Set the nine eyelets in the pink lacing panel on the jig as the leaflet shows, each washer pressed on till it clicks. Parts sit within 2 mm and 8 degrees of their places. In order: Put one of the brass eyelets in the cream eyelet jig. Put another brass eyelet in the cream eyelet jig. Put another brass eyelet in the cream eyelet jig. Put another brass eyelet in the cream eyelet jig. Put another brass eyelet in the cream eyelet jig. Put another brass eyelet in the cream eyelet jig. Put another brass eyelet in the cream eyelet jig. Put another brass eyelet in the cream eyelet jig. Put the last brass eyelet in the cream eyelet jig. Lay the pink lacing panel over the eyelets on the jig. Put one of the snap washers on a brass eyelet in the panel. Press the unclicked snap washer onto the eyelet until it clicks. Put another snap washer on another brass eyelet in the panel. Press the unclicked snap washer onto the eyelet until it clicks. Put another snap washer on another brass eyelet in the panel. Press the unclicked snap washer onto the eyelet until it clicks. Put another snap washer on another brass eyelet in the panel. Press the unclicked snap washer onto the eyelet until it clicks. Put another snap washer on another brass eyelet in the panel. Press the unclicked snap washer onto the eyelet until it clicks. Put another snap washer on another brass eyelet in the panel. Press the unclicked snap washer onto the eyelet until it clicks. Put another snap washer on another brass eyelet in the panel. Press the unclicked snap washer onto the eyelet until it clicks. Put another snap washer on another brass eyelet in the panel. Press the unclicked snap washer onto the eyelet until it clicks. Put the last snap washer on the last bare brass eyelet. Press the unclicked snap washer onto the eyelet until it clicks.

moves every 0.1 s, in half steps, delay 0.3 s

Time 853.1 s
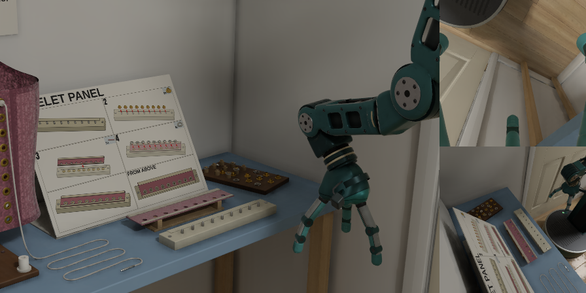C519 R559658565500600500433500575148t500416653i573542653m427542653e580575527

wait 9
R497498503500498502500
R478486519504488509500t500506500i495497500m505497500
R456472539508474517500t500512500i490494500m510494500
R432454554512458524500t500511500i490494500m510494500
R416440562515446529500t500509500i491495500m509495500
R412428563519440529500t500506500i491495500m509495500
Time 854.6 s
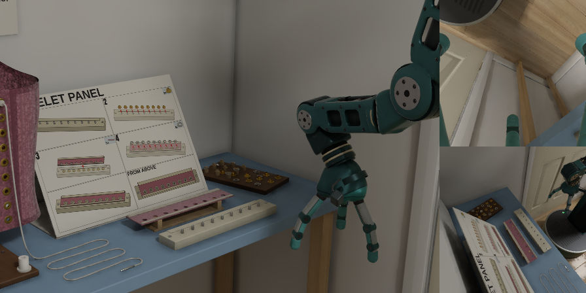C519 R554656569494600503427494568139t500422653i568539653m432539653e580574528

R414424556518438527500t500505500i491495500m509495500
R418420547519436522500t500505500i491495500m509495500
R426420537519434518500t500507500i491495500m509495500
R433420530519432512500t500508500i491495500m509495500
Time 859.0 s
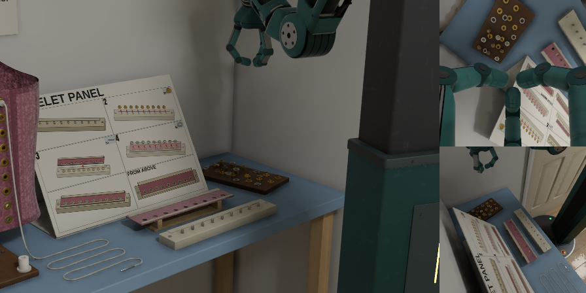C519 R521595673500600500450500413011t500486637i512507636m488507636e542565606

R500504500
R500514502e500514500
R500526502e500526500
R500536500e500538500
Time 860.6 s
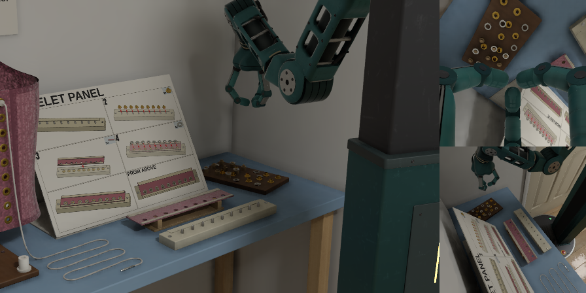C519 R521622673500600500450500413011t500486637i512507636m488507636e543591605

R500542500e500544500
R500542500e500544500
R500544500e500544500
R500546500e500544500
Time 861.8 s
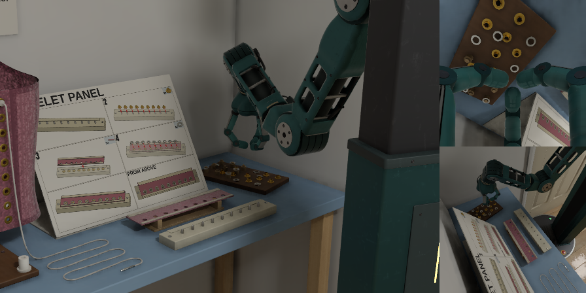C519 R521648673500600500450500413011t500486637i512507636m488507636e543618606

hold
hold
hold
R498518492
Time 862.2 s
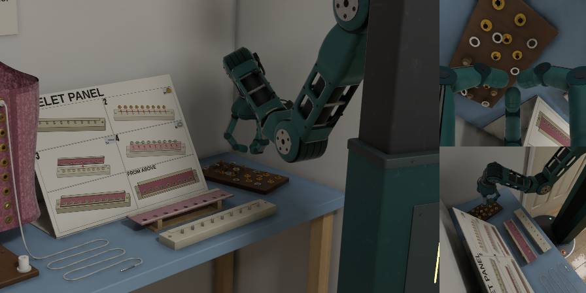C519 R521649673500600500450500413011t500486637i512507636m488507636e542619606

R497538486
R497554488
R499558494
R500546498
R500530500
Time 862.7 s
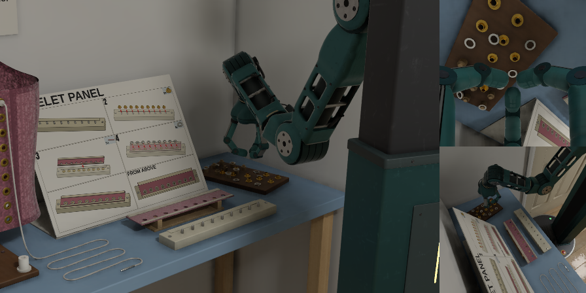C519 R521654671500600500450500413011t500486637i512507636m488507636e544621603

hold
R500504500
R500500500
hold
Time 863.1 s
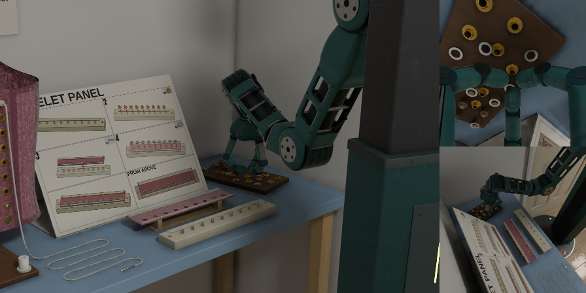C519 R521662671500600500450500413011t500486637i512507636m488507636e545622601

R500502500
R500510500
R500520500
R500522500
R500518500
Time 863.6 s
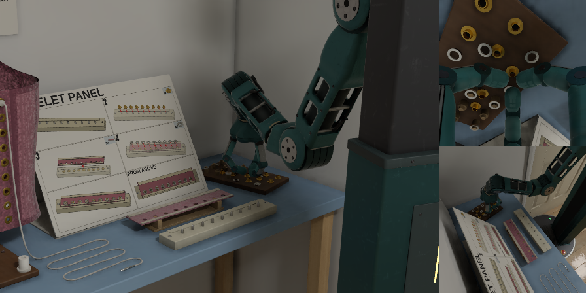C519 R520663671500600500450500413011t500486637i512507636m488507636e545622601

R500510500
hold
hold
Rt500505500i496498500m504498500
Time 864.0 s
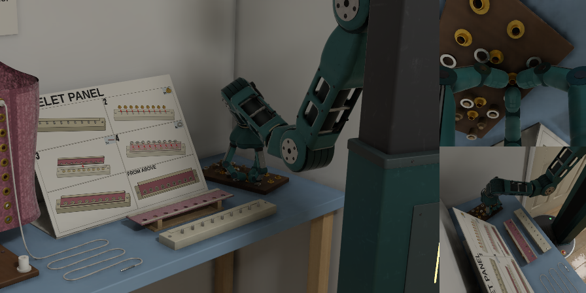C519 R520667671500600500450500413011t500486637i512507636m488507636e545623600

hold
Rt500505500i496497500m504498500
Rt500505500i495497500m504497500
Rt500501498i498499498m502499498
Rt500503497i495497496m505497496
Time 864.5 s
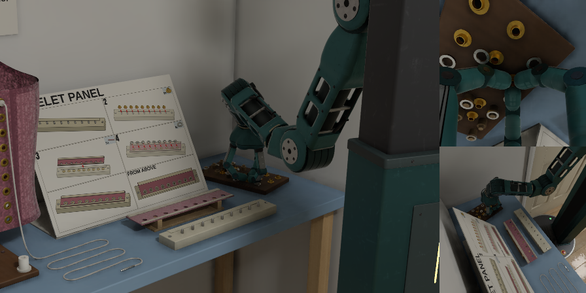C519 R520667671500600500450500413004t500490637i509505637m491505637e545623600

R500494500t500503496i495497495m506497495
R500476500t500504497i494497495m506497495
R501460485500496500500m506496495
R503450458500492500500t500505496i493496494m507496494
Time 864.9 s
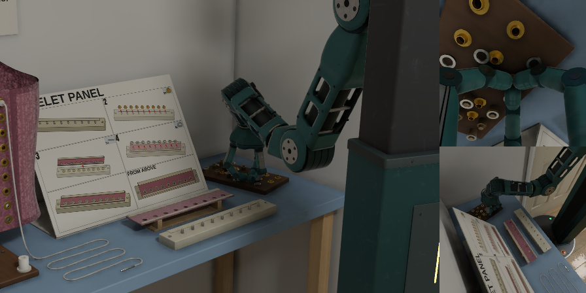C519 R521666671500600500450500413003t500490636i508505637m491505637e545623600

R504458429500488500500i492496494m508496494
R506474408500488500500
R507490396498486500500
R508498391498486500500
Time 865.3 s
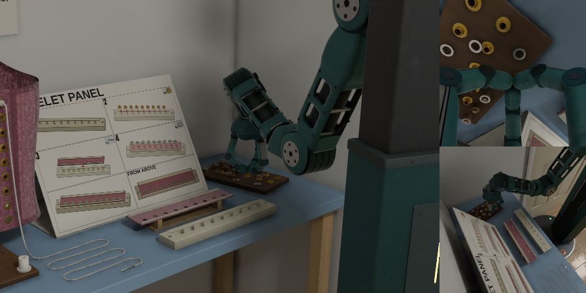C519 R521658663500600501455500411003t500490636i508505637m491505637e546625596

R507502394498486500500
R507504398498488498500
R506508410498488498500
R504512427498490500500
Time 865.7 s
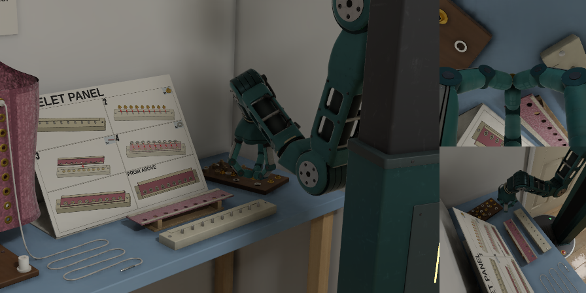C519 R522656642499600501464500407003t500490636i508505637m491505637e554629581

R503516452500494500500
R501516479
R501514494
R500508498498500500500
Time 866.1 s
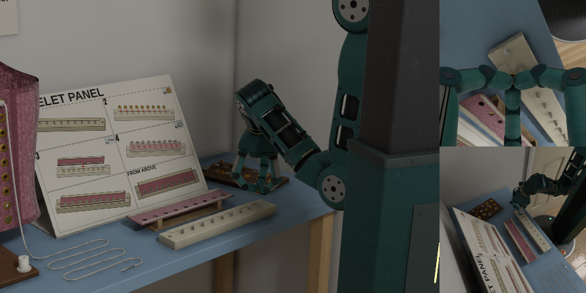C519 R524658626500600501470501405003t500490636i508505637m491505637e562631570

hold
hold
R500510502
R498518502
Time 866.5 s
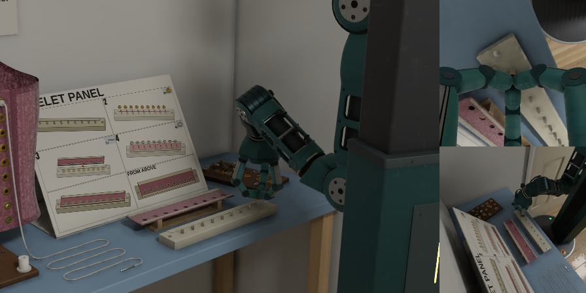C519 R524660626500600500470500405003t500490636i508505637m491505637e563631570

R500524500
R500520498t500504497i494497495m506496495
R500512500t500501499i498499498m502499498
Rt500499500i501500500m499500500
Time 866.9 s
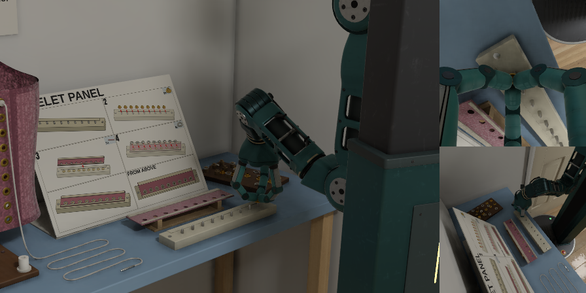C519 R523663626500600500470500405003t500490636i508505637m491505637e564631569

Rt500498500i501501500m499501500
Rt500497500i502501500m498501500
Rt500497500i503502500m497502500
Ri503502500
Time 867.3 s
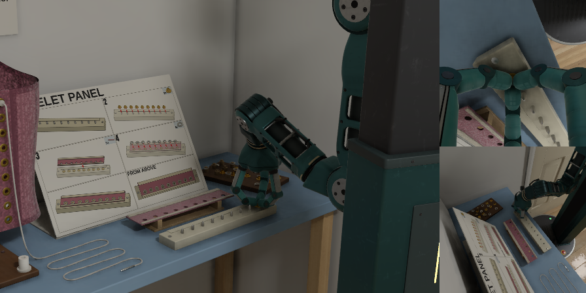C519 R523665626500600500470500405005t500489636i509505636m491505636e565631568

hold
R500498500t500499500
R500482502500498500500
R503464512500496500500
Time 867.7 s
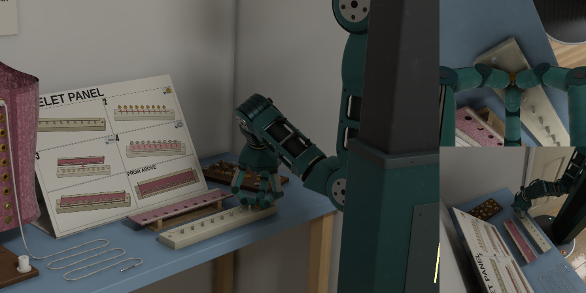C519 R523665626500600500470500405011t500486636i512507636m488507636e565631568

R509460541500492500500
R516466572500490500500
R523478593500488500500
R526488603500488500500
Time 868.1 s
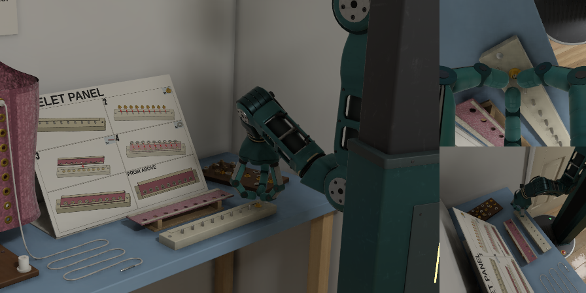C519 R524659629500600500473500404012t500486636i512507637m488507636e562631571

R526498605500486500500
R526500603502486500500
R525506599502486500500
R521512592502488500500
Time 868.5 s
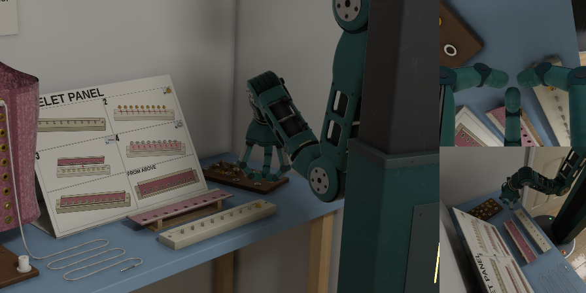C519 R529656649500600499482499402012t500486636i512507637m488507636e556629582

R516522570502490500500
R510528545502494500500
R504526519
R501518506502498502500
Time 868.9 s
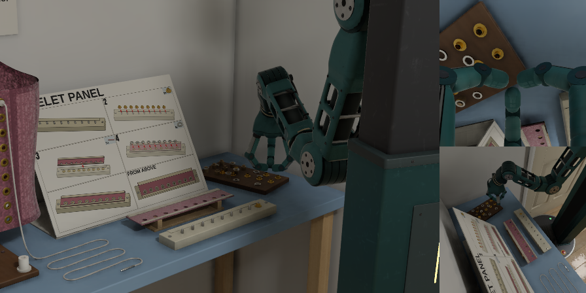C519 R534659668500600499491499400012t500486636i512507637m488507636e554626594

hold
R500504498
hold
hold
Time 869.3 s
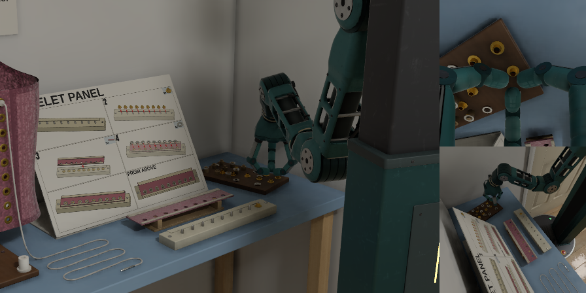C519 R534662670500600500492500400012t500486636i512507637m488507636e555626594

R500510500
R500518500
R500522500
R498518500
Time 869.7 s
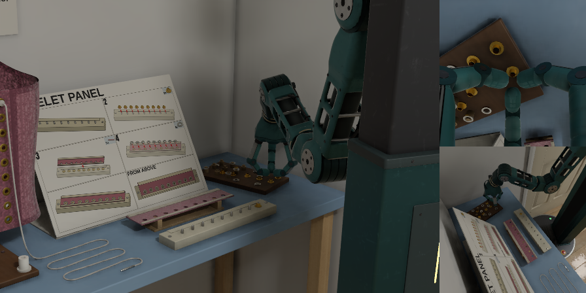C519 R534663670500600500492500400012t500486636i512507637m488507636e555627594

hold
hold
R500500500
Rt500505500i496497500m504498500
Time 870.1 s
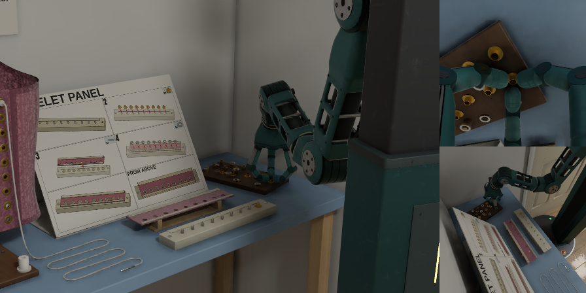C519 R534667670500600500492500400012t500486636i512507637m488507636e555627593

hold
Rt500505500i496497500m504497500
Rt500505500i495497500m504497500
Rt500500499i498499498m502499498
Rt500502497i495497495m505497495
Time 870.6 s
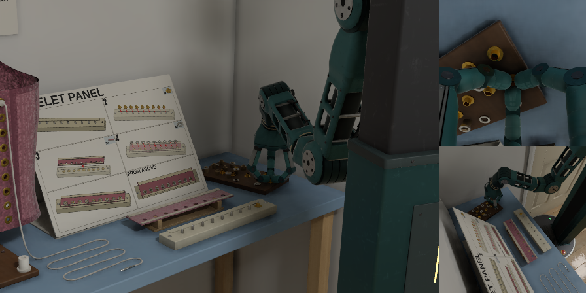C519 R534667670500600500492500400004t500490636i509505637m490505637e555627593

R500492500
R500474498t500504498i495497496
R494454483500502500500t500504497i494497496m506497496
R485446452500506500500t500505497i494496495
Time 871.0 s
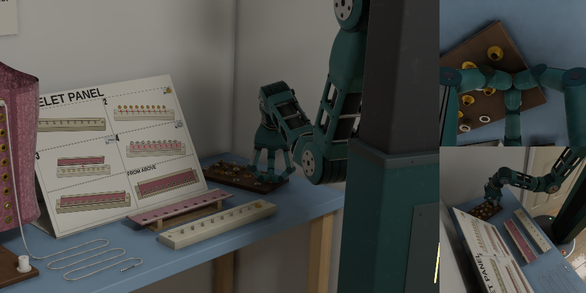C519 R534666670500600500492500400004t500490636i509505636m491505636e555627593

R473456420500508500500i493496495m507496495
R467476399500510498500
R464492389498510498500
R464498387498510500500
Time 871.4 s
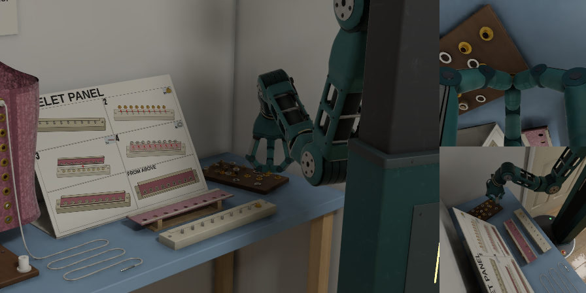C519 R531657662499600501489501401003t500490636i509505636m491505636e555628589

R464502389498508500500
R465504391498508500500
R469508400498508498500
R475514417498508498500
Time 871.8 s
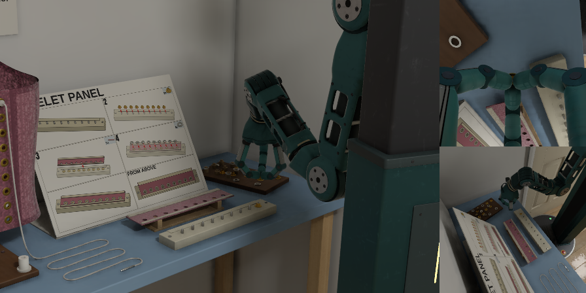C519 R524656639500600501482501402003t500490636i509505636m491505636e558630577

R483520444498506500500
R492520473
R498516492
hold
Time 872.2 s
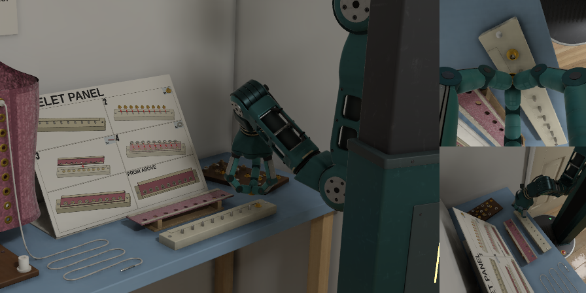C519 R519658622500600501477501403003t500490636i509505636m491505636e562631570

R500504500498500500500
hold
hold
R498508500
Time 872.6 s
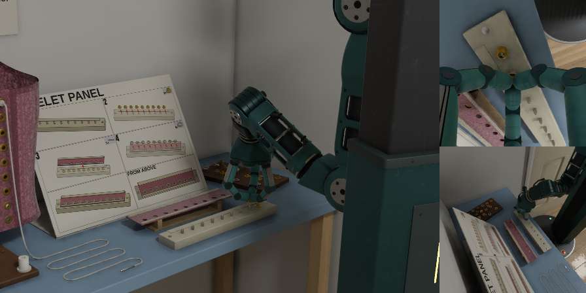C519 R518660621500600500477500403003t500490636i509505636m491505636e563631570

R498516500
R500522498
R500520498t500504497i495496496m505496496
R500512500t500501499i498499499m502499499
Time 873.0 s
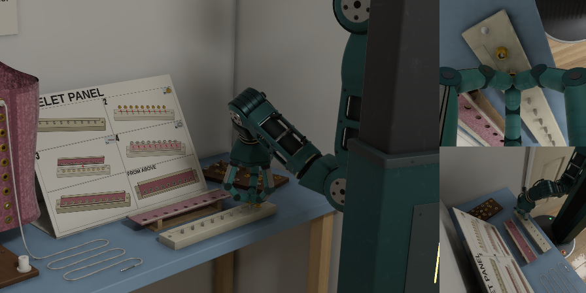C519 R518662621500600500477500403003t500490636i509505636m491505636e564631569

Rt500499500i501500500m499500500
Rt500498500i501501500m499501500
Rt500497500i502501500m498501500
R500500500t500497500i504502500m497502500
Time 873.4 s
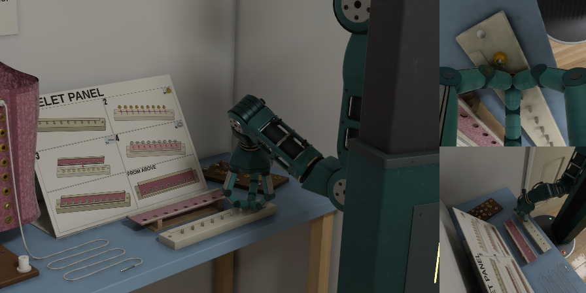C519 R518664621500600500477500403004t500490636i509505637m491505636e565631569

hold
hold
R500496500t500499500
R501480504500502500500
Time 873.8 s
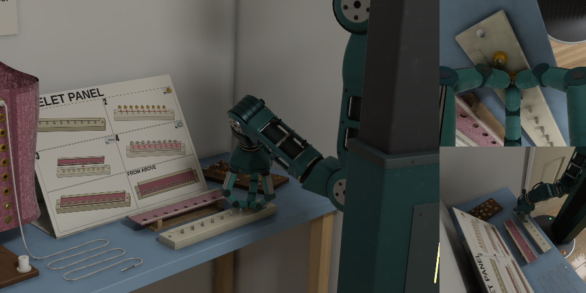C519 R518664621500600500477500403010t500486636i512507636m489507636e565631569

R505462513500506500500
R516456542500512500500
R527462572500518500500
R536474594500522500500
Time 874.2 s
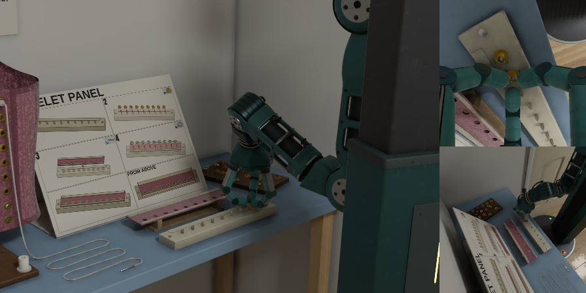C519 R519661622499600500475500403012t500486636i513507637m488507636e563631570

R540488604500522498500
R541498606500522498500
R539500606502522498500
R539500606502522500500
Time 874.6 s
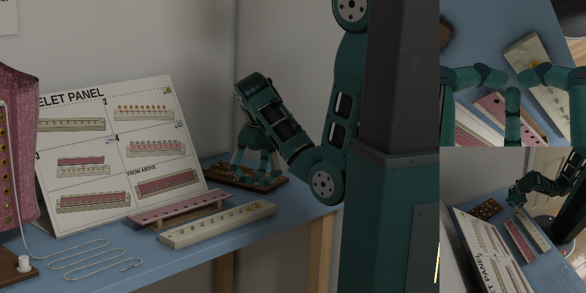C519 R525655639499600499462499408012t500486636i513507637m488507636e556630579

R539502606502522500500
R538508604502522500500
R536514594502520500500
R527526572502518500500
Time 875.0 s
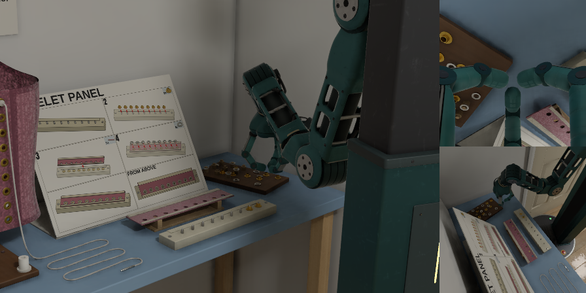C519 R533655661499600499448499415012t500486636i513507637m488507636e551626594

R517534547502514500500
R507532523
R502522508
hold
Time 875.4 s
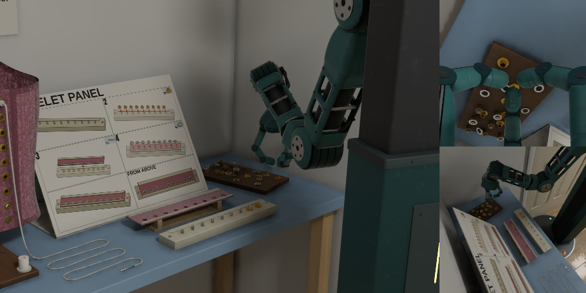C519 R539660677499600499437499422012t500486636i513507637m488507636e551622605

R500504498502500500500
hold
hold
R500508500
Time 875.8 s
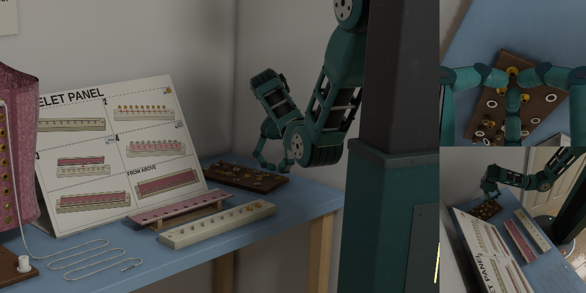C519 R539663678500600500437500423012t500486636i513507637m488507636e551622604

R500516500
R500520500
R500518500
hold
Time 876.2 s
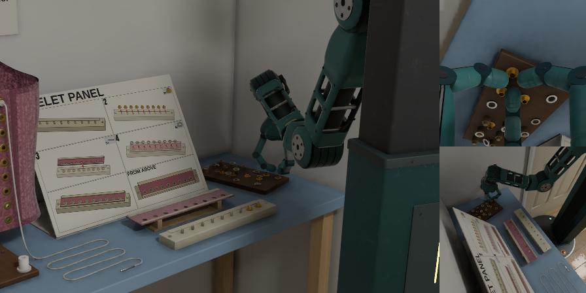C519 R539664678500600500437500423012t500486636i513507637m488507636e551622604

R500504500
hold
Rt500505500i496497500m504498500
hold
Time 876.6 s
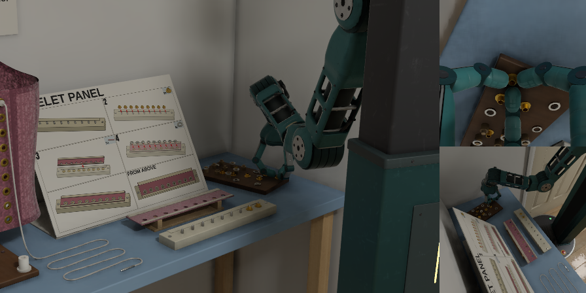C519 R539667678500600500437500423012t500486636i513507637m488507636e551622603

Rt500505500i496497500m504498500
Rt500504500i495497500m504497500
Rt500500499i499499499m501499499
Rt500502498i496498496m504498496
R500492500t500503497i495497495m505497495
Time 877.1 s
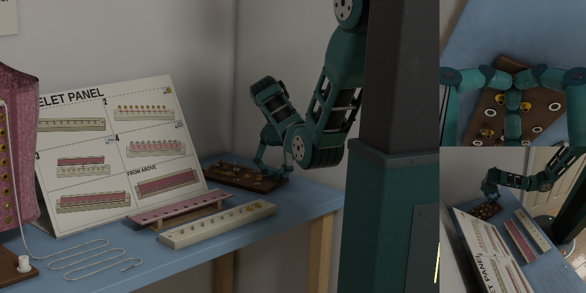C519 R539667678500600500437500423004t500490637i509505637m491505637e551622604

R500476500t500505497i494496495m506496495
R493456489500496500500i493496495m507496495
R484444467500490500500
R474450438500484500500t500506496i492495494m508495494
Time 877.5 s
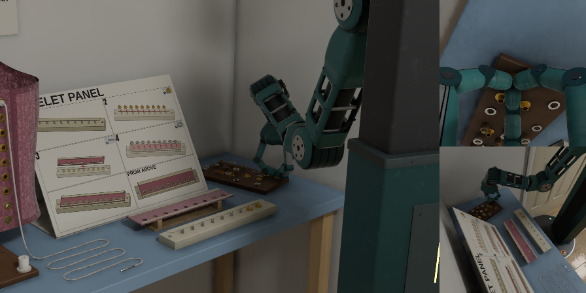C519 R539665678500600500437500423003t500490636i509505636m491505636e551622604

R466468415500482498500
R459486403498480498500
R457496401498480500500
R457500401498480500500
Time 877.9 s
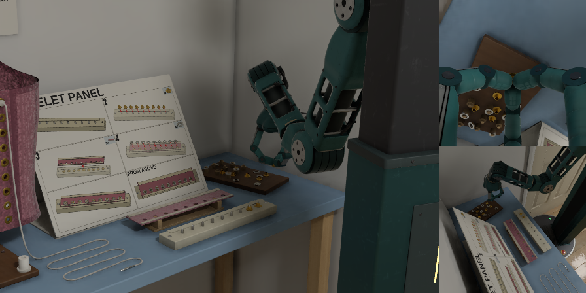C519 R535655667500600501444501417003t500490636i509505637m491505636e551625597

R456502399498480500500
R456502399498480500500
R458500399498480500500
R459502401498480500500
